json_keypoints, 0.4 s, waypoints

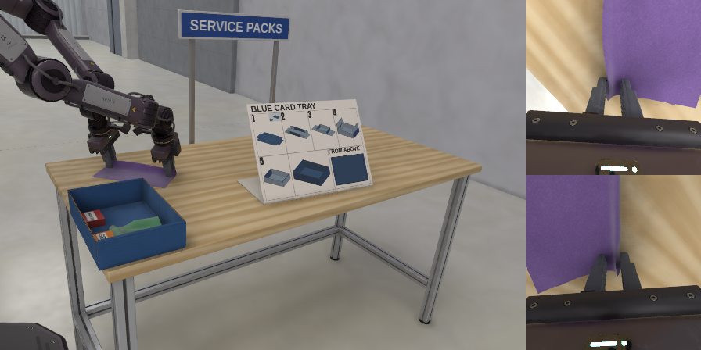R 622 -5 20, 24 23 -94, 68 65 33, 18. L 474 149 20, 24 23 -94, -68 -65 -33, 18. Base. Camera 141 -1214 533, 54 76 -37, 83 -55 7
{"right": {"points": [593.0, -32.3, 132.7, 609.3, -17.2, 13.3, 635.1, 7.6, 26.0]}, "left": {"points": [445.6, 121.1, 133.0, 461.2, 136.3, 13.4, 487.2, 161.0, 26.0]}, "base": [0.0, 0.0, 0.000]}

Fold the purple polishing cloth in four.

{"right": {"points": [594.6, -30.3, 142.9, 611.6, -14.2, 23.7, 637.3, 10.6, 36.8]}, "left": {"points": [446.9, 122.7, 142.9, 463.6, 139.2, 23.7, 489.5, 163.8, 36.8]}, "base": [0.0, -0.2, 0.000]}
